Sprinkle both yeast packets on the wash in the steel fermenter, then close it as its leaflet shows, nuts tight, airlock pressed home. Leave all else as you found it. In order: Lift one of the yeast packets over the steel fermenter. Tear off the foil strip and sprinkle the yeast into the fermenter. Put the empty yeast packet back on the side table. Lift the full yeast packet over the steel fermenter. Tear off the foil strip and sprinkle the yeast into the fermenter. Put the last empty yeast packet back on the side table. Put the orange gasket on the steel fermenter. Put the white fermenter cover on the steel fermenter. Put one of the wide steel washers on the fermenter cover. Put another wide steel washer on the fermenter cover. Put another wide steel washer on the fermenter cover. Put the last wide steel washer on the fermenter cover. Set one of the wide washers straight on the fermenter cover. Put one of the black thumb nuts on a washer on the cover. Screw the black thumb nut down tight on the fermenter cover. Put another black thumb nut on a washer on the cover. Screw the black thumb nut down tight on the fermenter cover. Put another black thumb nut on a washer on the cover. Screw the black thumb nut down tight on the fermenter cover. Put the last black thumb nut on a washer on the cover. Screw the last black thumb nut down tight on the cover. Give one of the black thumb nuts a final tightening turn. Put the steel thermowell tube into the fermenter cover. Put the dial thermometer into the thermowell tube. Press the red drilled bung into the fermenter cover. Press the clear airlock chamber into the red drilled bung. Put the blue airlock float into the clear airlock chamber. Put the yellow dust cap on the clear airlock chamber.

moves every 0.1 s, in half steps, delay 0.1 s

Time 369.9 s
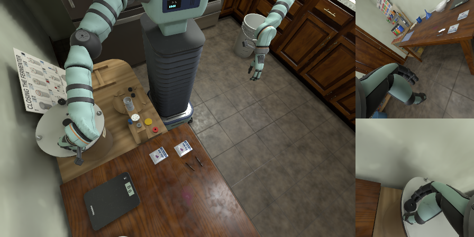C563 R415657293498600495401499517038t512514605i518564605m504565606e433596364 L612660399500600500487500599033t513483604i517439605m503438605e640580479

R499498499500462500500
R499498499499442499500
R499496501500426497500
R499496504501420499500e428472538
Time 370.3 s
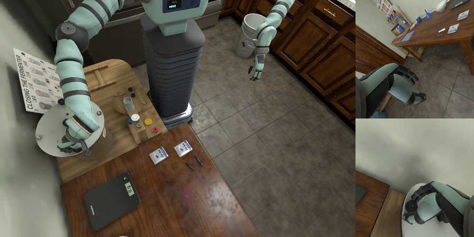C563 R415657292500600495402499482038t512514605i518564605m504565606e422593368 L612660399500600500487500599033t513483604i517439605m503438605e640580479

R500496503500418500500
R501496501499418499500
R500496503499418499500
R499496501501418499500
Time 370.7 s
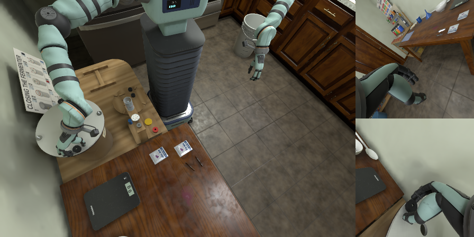C563 R416657292503600496430499428038t512514605i518564605m504565606e408588376 L612660399500600500487500599033t513483604i517439605m503438605e640580479

R499496501501422499500
R499496501499438499500
R499496501499456499500
R500496500499476499500
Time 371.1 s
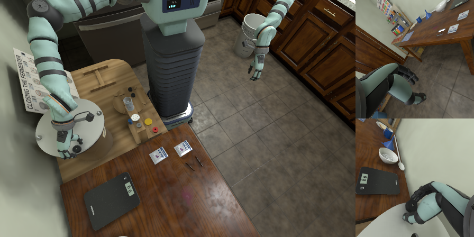C563 R416657292504600499478500402038t512514605i518564605m504565606e401586383 L612660399500600500487500599033t513483604i517439605m503438605e640580479

hold
hold
hold
Rt501504500i500496500m499496500
Rt501506500i500495500m499494500
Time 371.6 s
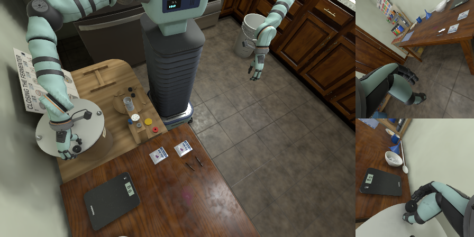C563 R416657292505600499482499402038t512514605i518564605m504565606e400586383 L612660399500600500487500599033t513483604i517439605m503438605e640580479

Ri500495500m500494500
Rt500505500i500495500m500494500
Rt500505500i500495500m500494500
Rt500505500i500495500m500494500
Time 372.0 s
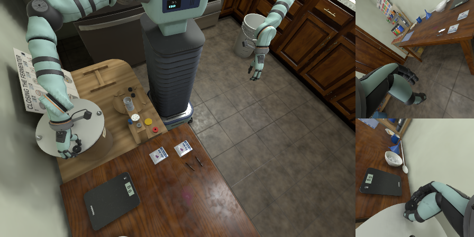C563 R416657292505600499481499402026t513519605i518558605m504558606e400586383 L612660399500600500487500599033t513483604i517439605m503438605e640580479

Rt500499500i500494500m500494500
Rt501512497i499492498m500495498
Rt503531487i499481492m500490494
Rt506545474i499472485m501485491
R500496503500508500500t507546471i499470484m501484492
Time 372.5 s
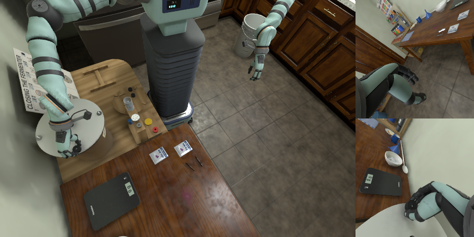C563 R416657292505600499481500402020t513521605i518554605m503553605e401586383 L612660399500600500487500599033t513483604i517439605m503438605e640580479

R500496503500538500500t507546471i499469483m501483492
R500496503500568500500i499469483
R499496501500580500500t510545471e531504471
R496496502499576501500
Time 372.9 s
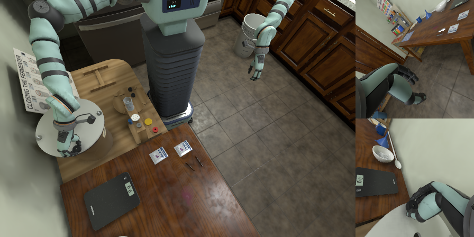C563 R416657292505600497449500414017t505524603i518553605m502554605e404587379 L612660399500600500487500599033t513483604i517439605m503438605e640580479

R495494506499546501500t518544471i498472484m502481490
R493494507500516500500
Rt523544471i498475485m504480490
Ri497474485m506482492
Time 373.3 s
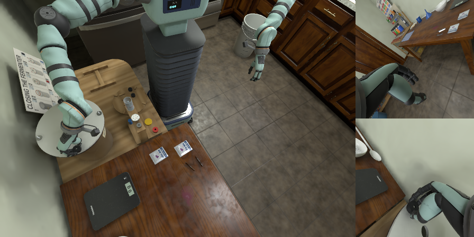C563 R416657291503600496428499431013t500525602i519550604m499553605e407587377 L612660398500600500487500599033t513483604i517439605m503438605e640580480

R495494506500510500500
R495494506500548500500t522543471i497472484m504482491
R497494506500574500500t522543471i496472483m498479489
R499494507501554501500t524543471m497478488
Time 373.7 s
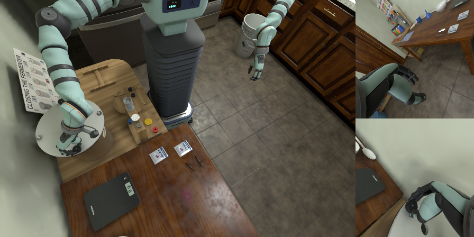C563 R416657292502600495414499449013t500527602i521550604m506556606e413590373 L612660399500600500487500599033t513483604i517439605m503438605e640580480

R498494509
Rt528541472i496473484m505481491
hold
Rt522533484i496479489m503486494
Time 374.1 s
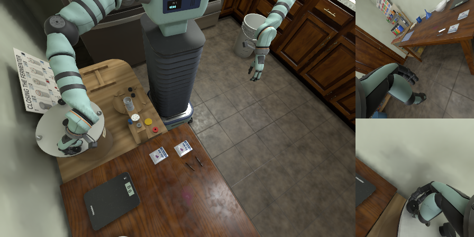C563 R416657291501600495407499462010t497529601i521549604m500554605e414590372 L612660398500600500487500599033t513483604i517439605m503438605e640580480

Rt508510498i498494497m502496498
Rt500499500i500501500m501501500
Rt501499500i500501500m501501500
Rt501498500i500502500m500501500
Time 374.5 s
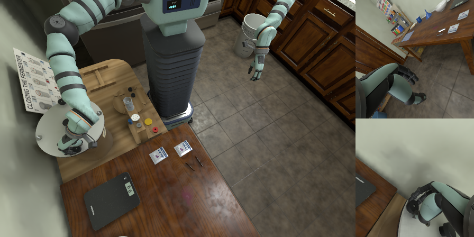C563 R416657291501600495407499462012t496528601i521550604m500555606e414590372 L612660398500600500487500599033t513483604i517439605m503438605e640580480

Rt501498500i500502500m500502500
Rt504492501i499506500m500505499
Rt510487502i498513500m501510499
Rt512487503i495517500m502510500
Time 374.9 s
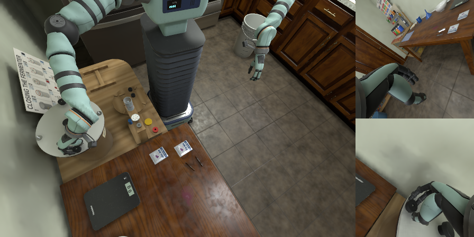C563 R415657292500600495407499463019t497525601i522555605m500558605e414590372 L612660399500600500487500599033t513483604i517439605m503438605e640580480

Rt510492502i496511500m503506500
Rt507496501i498503500
Rt504499501i499498500
R500492503
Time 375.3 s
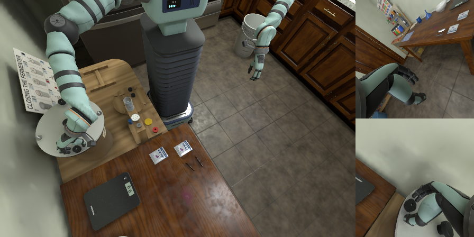C563 R415657293501600495407499464043t510513604i518569605m503567605e415590372 L612660399500600500487500599033t513483604i517439605m503438605e640580479

R500476503
R502462507499498499500t501500500
R513458528500490500500
R525462550501480501500
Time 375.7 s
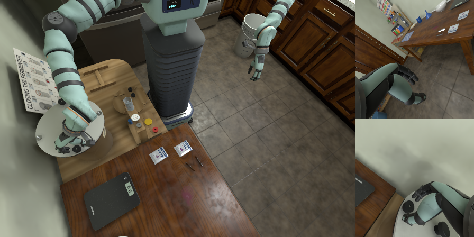C563 R416653293501600495407499463042t512512604i517567605m503567605e413588372 L612660399500600500487500599033t513483604i517439605m503438605e640580479

R536470570503472500500
R543476587503466500500
R546480592503464500500
R548484594503462500500
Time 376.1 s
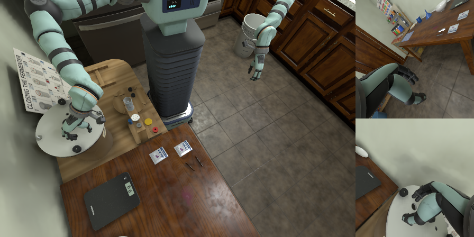C563 R423646306501600496416499445042t512512604i517567605m503567605e402580381 L612660399500600500487500599033t513483604i517439605m503438605e640580479

R548490594503462500500
R545500597503462500500
R541516598503464500500
R537528600503466500500
